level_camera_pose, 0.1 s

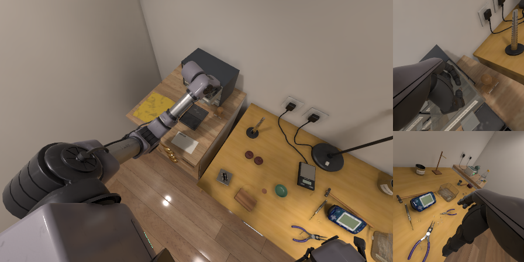R 481 587 -165, 12 99 7, 95 -10 -30, 96, tips 15 -12 123, 26 105 124, 5 106 125, -16 106 122, -40 102 103. L 75 629 502, -1 100 -1, -79 -2 -62, 2, tips 16 -35 109, 22 -59 110, 5 -44 75, -11 -40 66, -27 -38 60. Base. Camera 1547, 0 90 43, 100 0 0
R620647209512599507595490470096t500500500i500500500m500500500r500500500l500500500 L519657375499600499421498438002t500500500i500500500m500500500r500500500l500500500 B500500500

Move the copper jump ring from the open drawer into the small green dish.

L519658375499600499421498438002i500501500
